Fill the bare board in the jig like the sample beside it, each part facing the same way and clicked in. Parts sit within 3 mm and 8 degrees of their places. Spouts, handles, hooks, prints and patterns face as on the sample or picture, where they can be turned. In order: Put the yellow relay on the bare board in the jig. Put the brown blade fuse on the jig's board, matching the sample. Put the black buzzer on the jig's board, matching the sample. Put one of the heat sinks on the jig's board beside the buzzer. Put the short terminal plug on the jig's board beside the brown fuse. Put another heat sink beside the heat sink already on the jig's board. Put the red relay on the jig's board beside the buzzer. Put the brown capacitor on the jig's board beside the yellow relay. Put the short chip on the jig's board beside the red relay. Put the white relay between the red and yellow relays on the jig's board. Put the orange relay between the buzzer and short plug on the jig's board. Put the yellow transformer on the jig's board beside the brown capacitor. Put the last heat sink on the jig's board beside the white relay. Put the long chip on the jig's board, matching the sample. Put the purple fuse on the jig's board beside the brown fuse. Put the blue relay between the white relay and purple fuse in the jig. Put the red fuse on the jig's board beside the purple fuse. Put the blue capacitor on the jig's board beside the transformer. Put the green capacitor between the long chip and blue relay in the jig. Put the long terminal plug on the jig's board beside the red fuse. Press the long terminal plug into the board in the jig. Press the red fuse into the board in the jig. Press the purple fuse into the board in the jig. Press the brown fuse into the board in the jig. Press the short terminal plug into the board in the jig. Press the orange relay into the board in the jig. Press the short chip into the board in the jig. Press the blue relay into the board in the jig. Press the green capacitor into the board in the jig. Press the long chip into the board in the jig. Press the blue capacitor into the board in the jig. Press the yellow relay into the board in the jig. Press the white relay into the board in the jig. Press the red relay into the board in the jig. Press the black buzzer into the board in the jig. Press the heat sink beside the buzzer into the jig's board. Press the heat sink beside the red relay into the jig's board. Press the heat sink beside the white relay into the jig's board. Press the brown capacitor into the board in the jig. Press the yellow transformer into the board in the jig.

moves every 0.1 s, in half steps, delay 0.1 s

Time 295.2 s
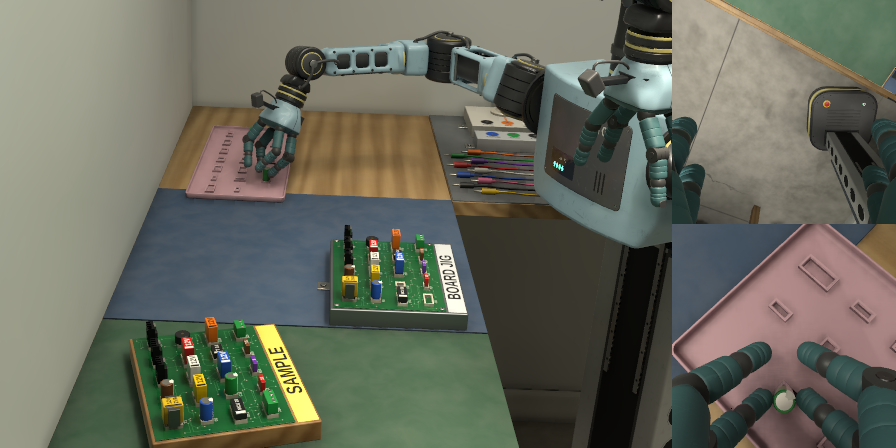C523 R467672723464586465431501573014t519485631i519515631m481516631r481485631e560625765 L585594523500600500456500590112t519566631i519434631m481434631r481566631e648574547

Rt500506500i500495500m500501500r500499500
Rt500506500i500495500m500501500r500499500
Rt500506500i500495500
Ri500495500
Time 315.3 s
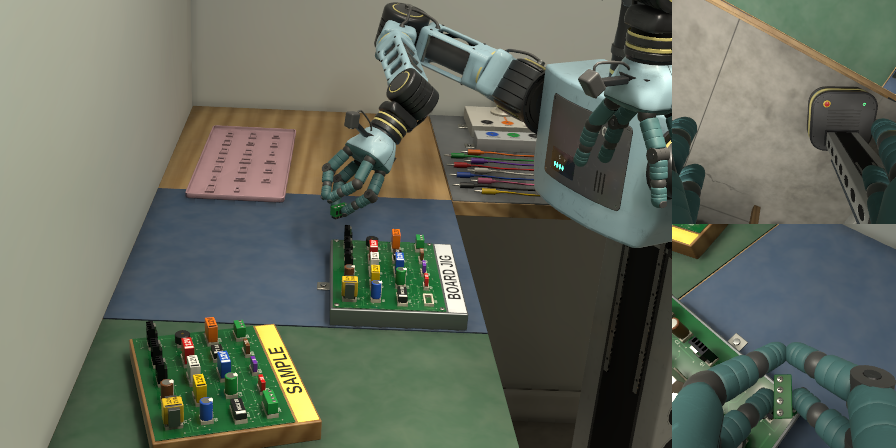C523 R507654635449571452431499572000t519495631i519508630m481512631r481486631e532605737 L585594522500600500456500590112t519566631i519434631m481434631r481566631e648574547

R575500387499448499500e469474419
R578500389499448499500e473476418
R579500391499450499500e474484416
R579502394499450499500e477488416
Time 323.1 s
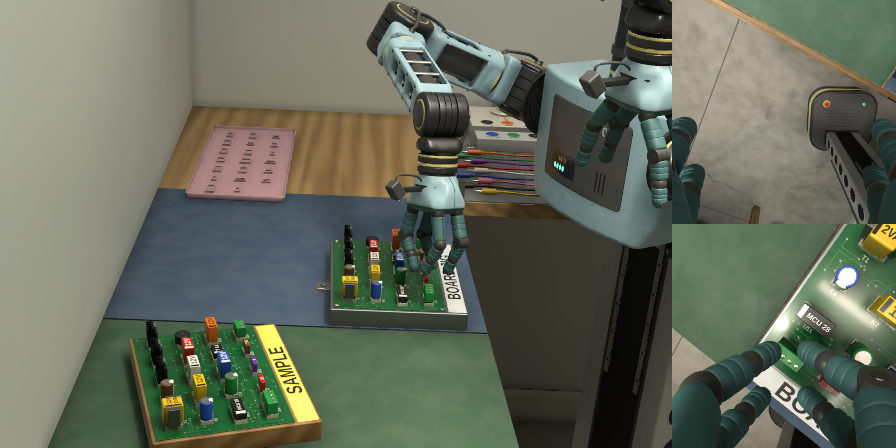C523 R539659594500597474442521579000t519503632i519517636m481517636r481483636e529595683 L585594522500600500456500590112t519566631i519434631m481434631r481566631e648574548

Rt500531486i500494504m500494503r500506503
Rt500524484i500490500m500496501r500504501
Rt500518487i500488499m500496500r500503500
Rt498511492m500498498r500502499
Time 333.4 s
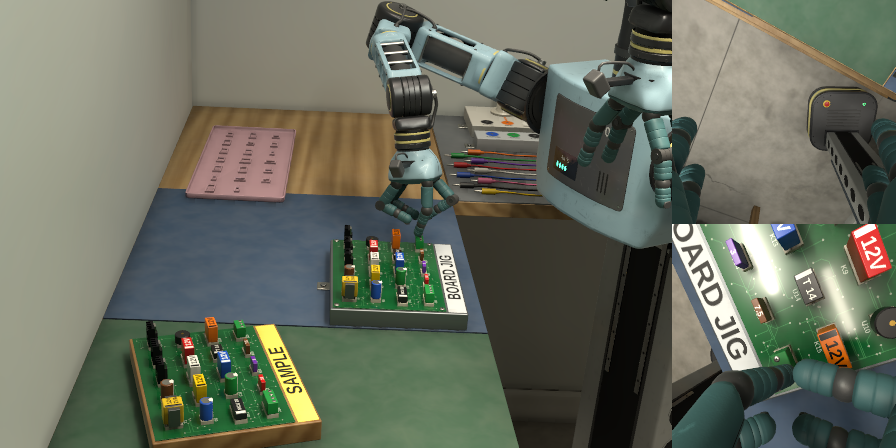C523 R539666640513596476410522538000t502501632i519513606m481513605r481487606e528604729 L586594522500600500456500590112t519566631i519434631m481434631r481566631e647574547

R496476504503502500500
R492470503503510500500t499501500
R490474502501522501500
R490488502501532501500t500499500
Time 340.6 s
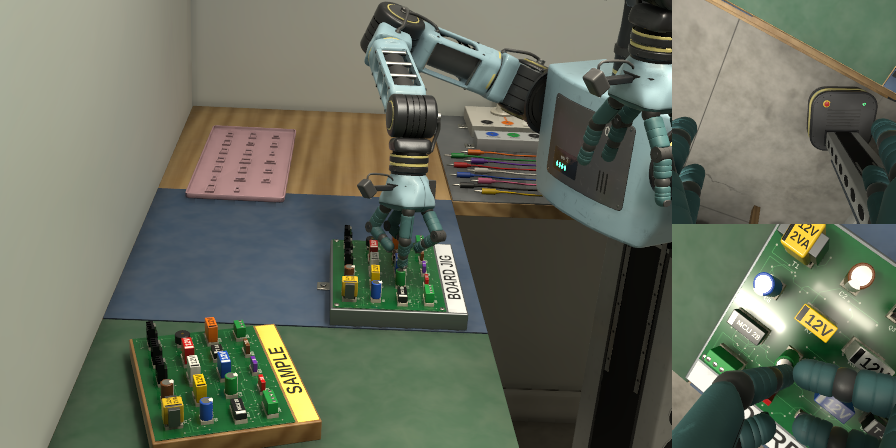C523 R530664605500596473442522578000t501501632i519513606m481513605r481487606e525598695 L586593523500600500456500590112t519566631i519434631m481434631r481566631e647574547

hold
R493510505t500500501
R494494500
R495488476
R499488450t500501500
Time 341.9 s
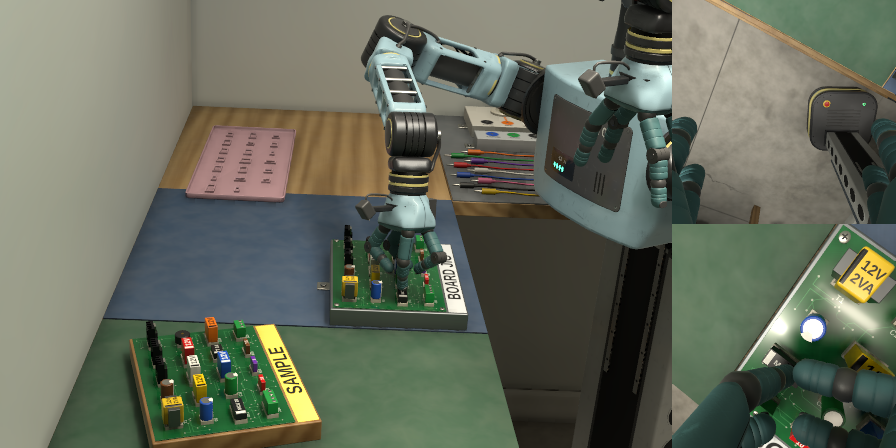C523 R529667593500596474442521579000t501501632i519513606m481513605r481487606e526601683 L585593522500600500456500590112t519566631i519434631m481434631r481566631e648574548

R497532503t500499500
hold
hold
R496494504t500498501
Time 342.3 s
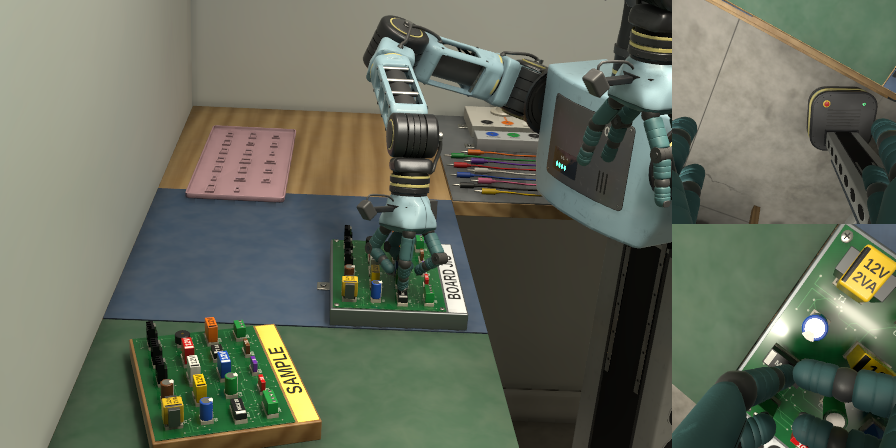C523 R529667593500596473442522578000t501501632i519513606m481513605r481487606e526601684 L586593523500600500456500590112t519566631i519434631m481434631r481566631e647574547

R492464503e507480501
R475458501
R462464500
R456482503t500501500
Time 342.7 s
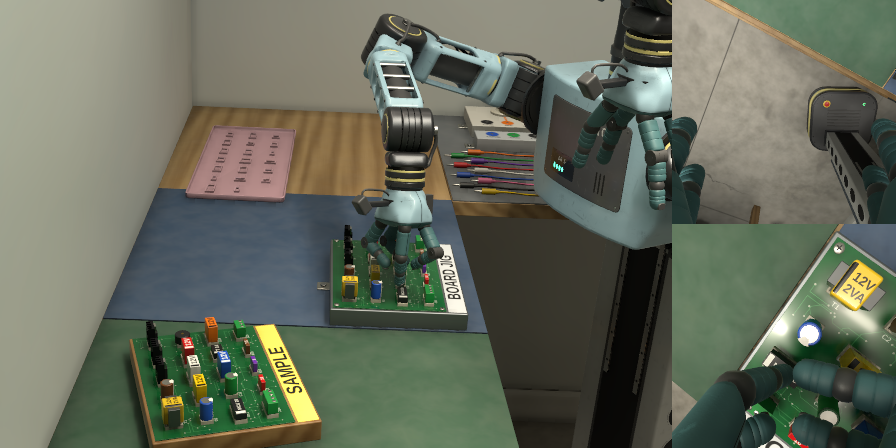C523 R526663593500597474442521579000t501499633i519513606m481513605r481487606e527599684 L584594522500600500456500590112t519566631i519434631m481434631r481566631e648574548

R458494502
R469502501
R485504502
R497506503
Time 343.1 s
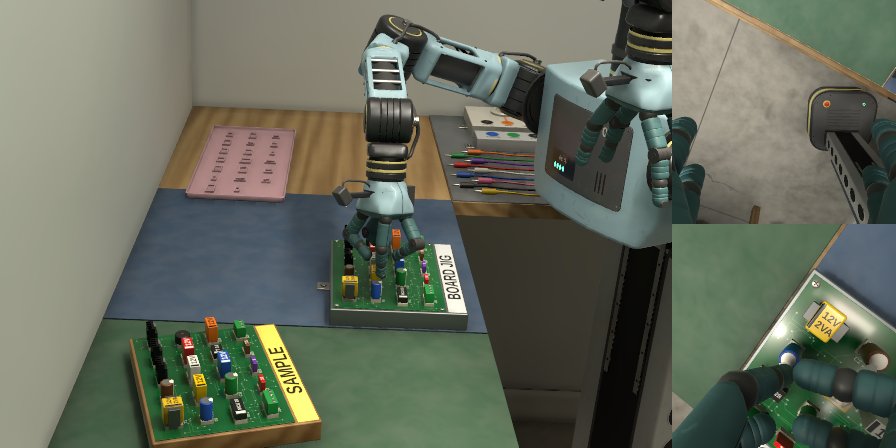C523 R520662593500597474442521579000t501500633i519513606m481513605r481487606e526601683 L585594522500600500456500590112t519566631i519434631m481434631r481566631e648574548

R502506504
R500512503
R497520503
R497524503
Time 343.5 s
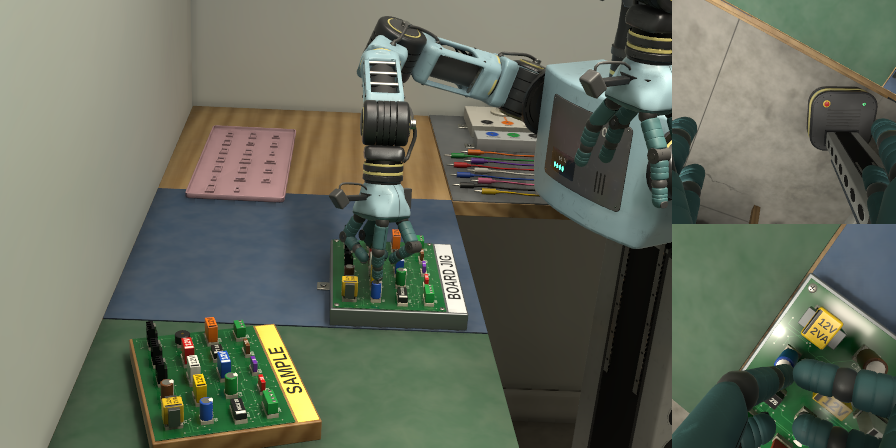C523 R519663593500597474442521579000t501500633i519513606m481513605r481487606e526601683 L585593522500600500456500590112t519566631i519434631m481434631r481566631e648574548

R496532504
hold
hold
hold
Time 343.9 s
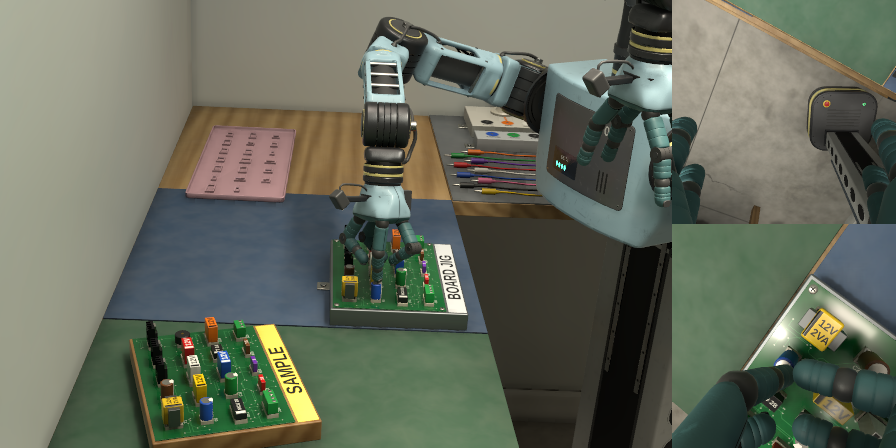C523 R519663593500596473442522578000t501500633i519513606m481513605r481487606e526602684 L586593523500600500456500590112t519566631i519434631m481434631r481566631e647574547

R496512502
R496494507t501500499
R498490528
R502488554
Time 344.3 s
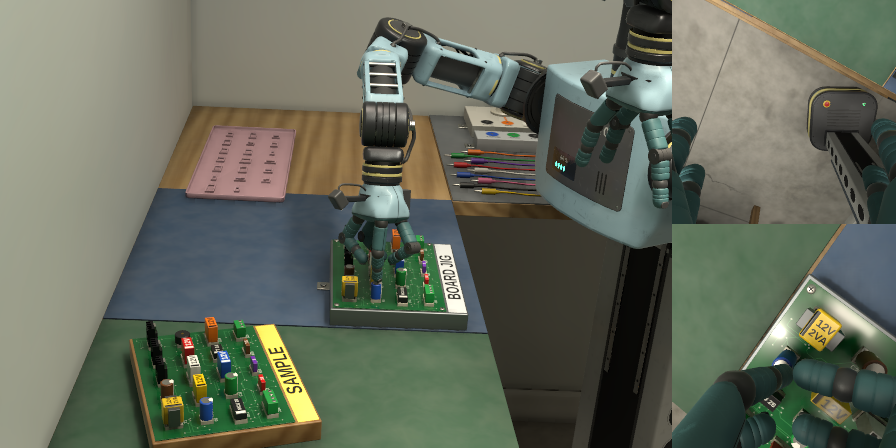C523 R519663594500597474442521579000t502500632i519513606m481513605r481487606e526602685 L585594522500600500456500590112t519566631i519434631m481434631r481566631e647574548

R507488566
R510494563t499500501
R504510542
R499524521
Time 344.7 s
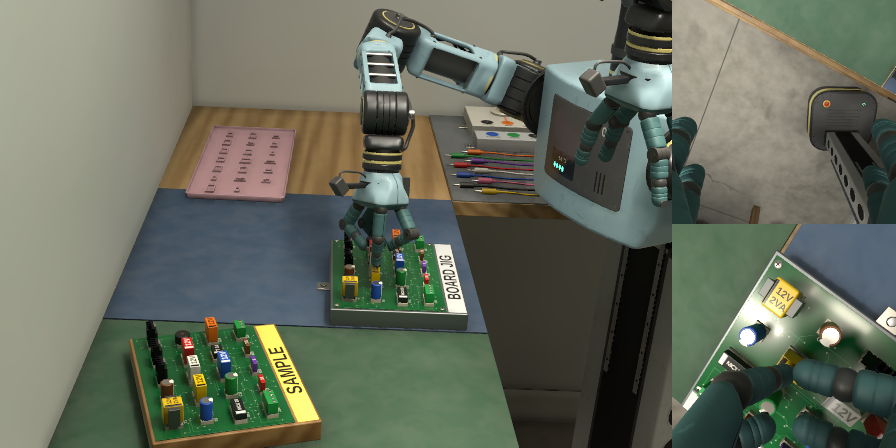C523 R520662604500596474442521579000t501500633i519513606m481513605r481487606e524600694 L585593523500600500456500590112t519566631i519434631m481434631r481566631e648574548

R496530507
R496530504
R497532503
hold
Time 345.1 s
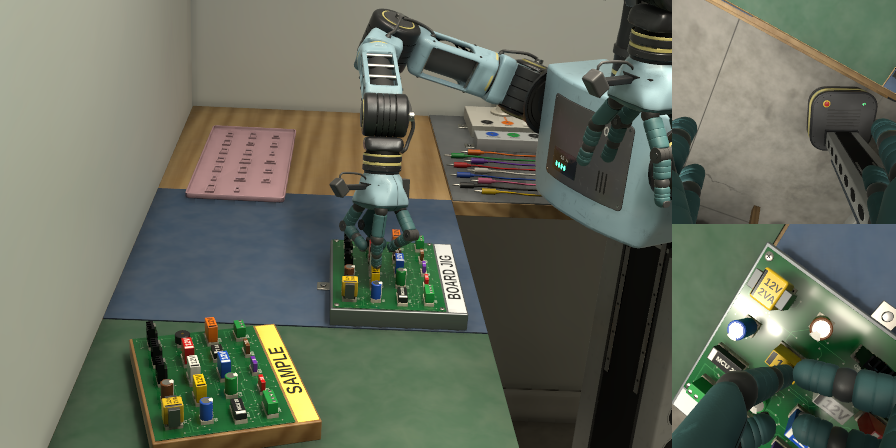C523 R520663605499596473442522578000t501500633i519513606m481513605r481487606e524601695 L586593523500600500456500590112t519566631i519434631m481434631r481566631e648574547

hold
R494510503
R495494506t501501499e504490498
R497490527
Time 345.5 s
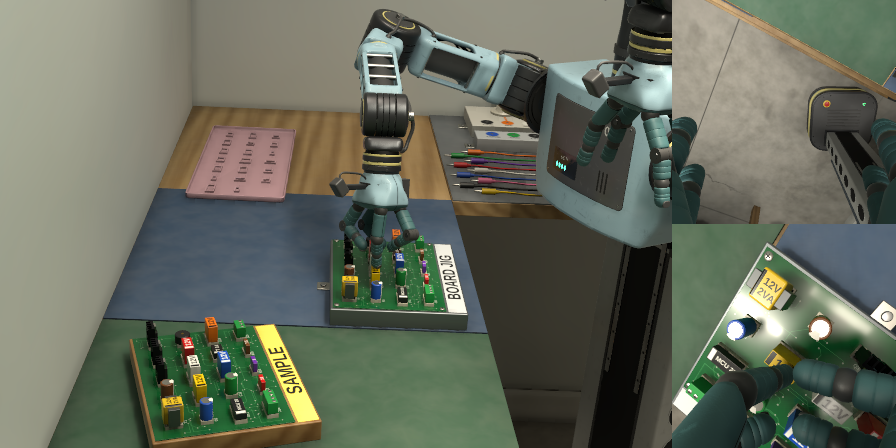C523 R519663605500596474442522579000t501499633i519513606m481513605r481487606e524601695 L585594522500600500456500590112t519566631i519434631m481434631r481566631e647574547

R501488552
R508488565
R510494563t499499501
R504510542
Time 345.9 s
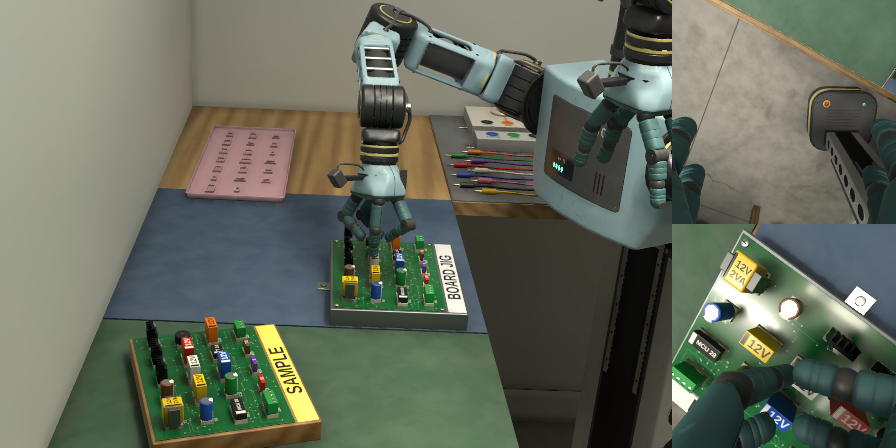C523 R519662614500596474442521579000t502501632i519513606m481513605r481487606e524599704 L585593523500600500456500590112t519566631i519434631m481434631r481566631e648574548

R498524520
R495530506
R497530503
R497532503
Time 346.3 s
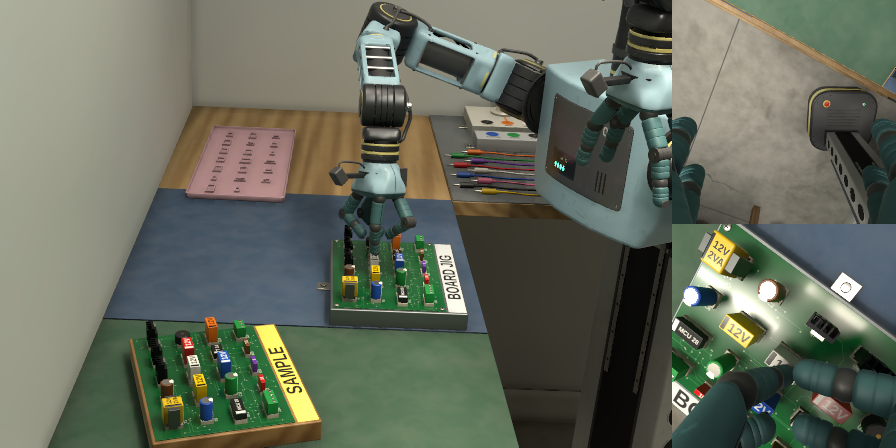C523 R519663616500596473442522579000t501500632i519513606m481513605r481487606e524600707 L586593522500600500456500590112t519566631i519434631m481434631r481566631e648574547

hold
hold
hold
R494510503
R496494507t501500500
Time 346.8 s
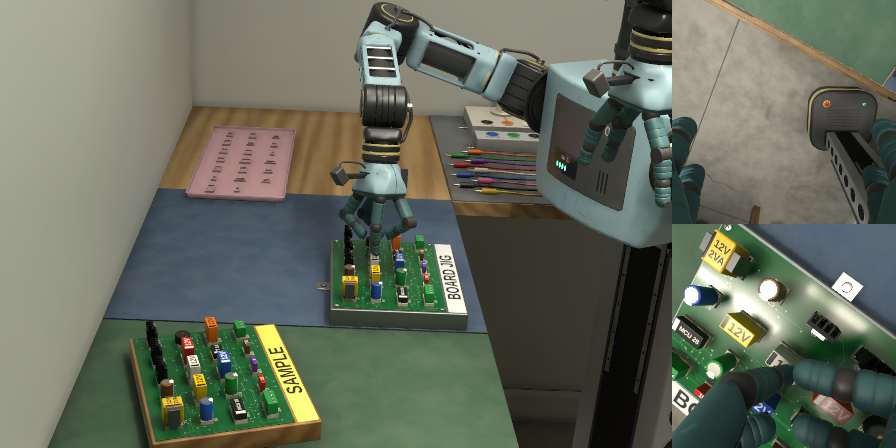C523 R519663616499596472442522578000t501500632i519513606m481513605r481487606e524600707 L586594522500600500456500590112t519566631i519434631m481434631r481566631e647574547

R498488528
R501488552
R508488565e511492559
R509496560t499500500
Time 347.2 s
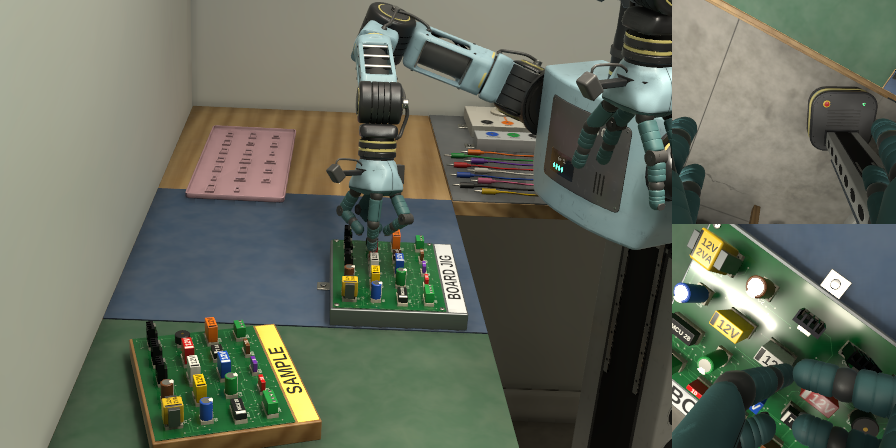C523 R519662621500597474442521579000t502501632i519513606m481513605r481487606e525600713 L584594522500600501456500590112t519566631i519434631m481434631r481566631e648574548

R504510539
R498524520
R496530507
R496530504
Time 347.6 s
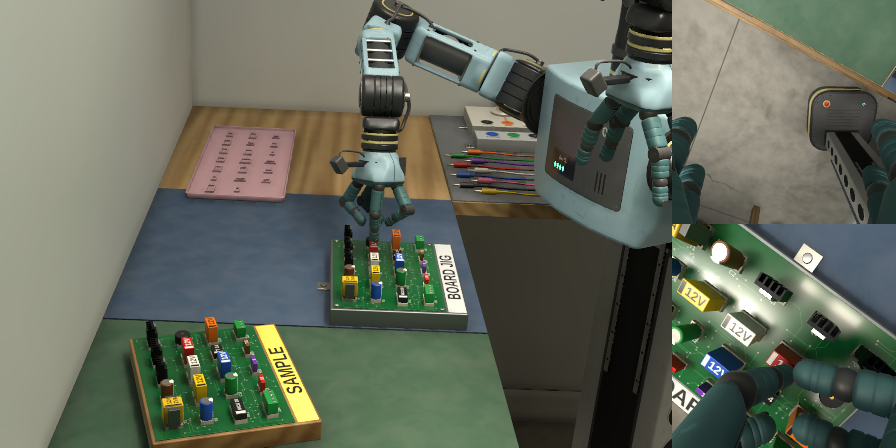C523 R519663627500596474442521579000t501500632i519513606m481513605r481487606e526600718 L585593523500600500456500590112t519566631i519434631m481434631r481566631e648574548

R499530504
hold
hold
hold
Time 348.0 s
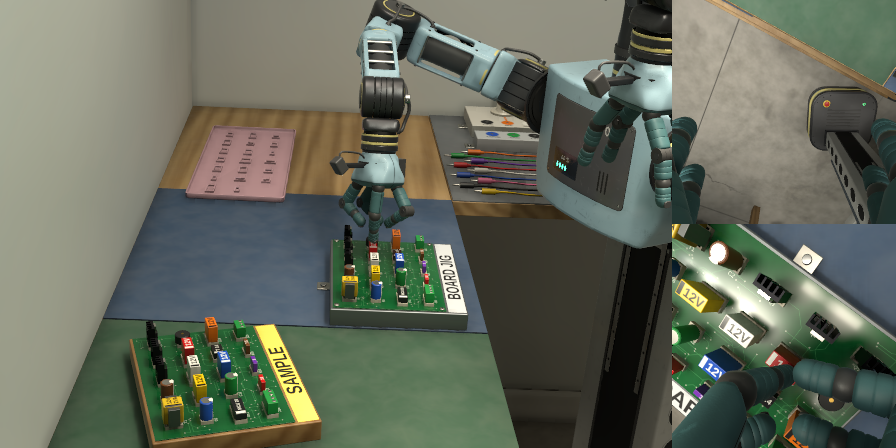C523 R519664628499596473442522578000t501501632i519513606m481513605r481487606e526601718 L586594522500600500456500590112t519566631i519434631m481434631r481566631e647574547

R497510503
R499494507
R500488527
R503488552t500501499
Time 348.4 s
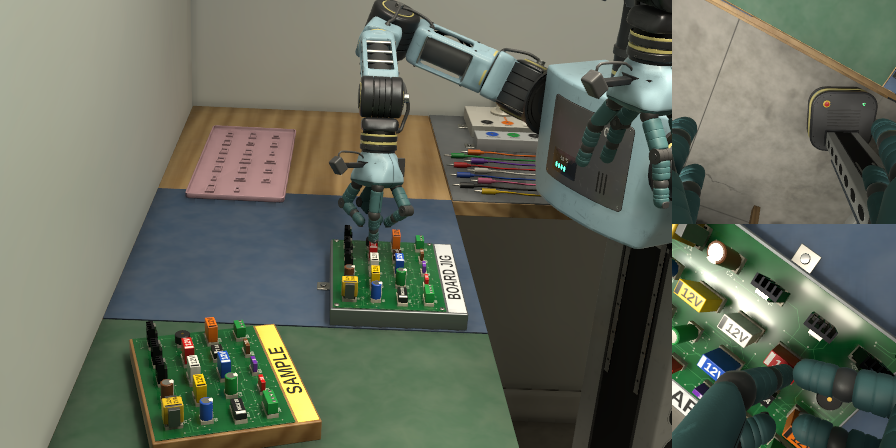C523 R519663628500597474442521579000t501499633i519513606m481513605r481487606e526601719 L585594522500600500456500590112t519566631i519434631m481434631r481566631e647575548

R508488565
R509496560
R504514539
R499530518
